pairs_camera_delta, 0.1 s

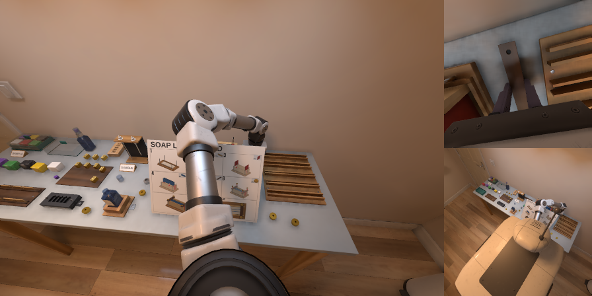R 156 66 822, -1 73 68, 99 8 -7, 27. Base. Camera 1485, 0 -73 -68

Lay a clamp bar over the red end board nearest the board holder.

position x=+0 y=-9 z=-8 grip=-27
